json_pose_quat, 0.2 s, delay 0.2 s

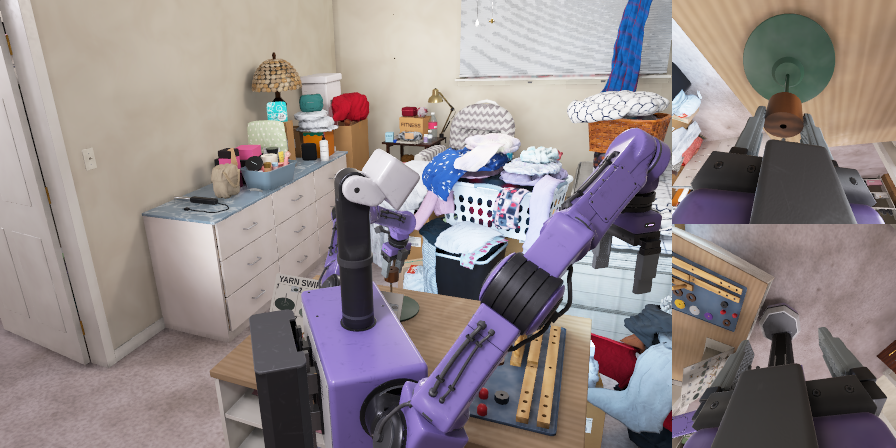R 497 -131 1339, 0 0 -100, 0 -100 0, 94. L 352 779 956, -11 26 -96, -92 -39 0, 51. Base. Camera -139 -860 1770, 17 92 -34, 98 -20 -6
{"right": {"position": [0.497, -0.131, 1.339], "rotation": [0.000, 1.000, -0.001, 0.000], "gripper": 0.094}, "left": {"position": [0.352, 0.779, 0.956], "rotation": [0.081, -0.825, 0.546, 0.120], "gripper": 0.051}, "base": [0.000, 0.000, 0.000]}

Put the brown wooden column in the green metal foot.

{"right": {"position": [0.497, -0.132, 1.339]}, "left": {"position": [0.352, 0.780, 0.946], "rotation": [0.082, -0.824, 0.546, 0.124], "gripper": 0.038}}
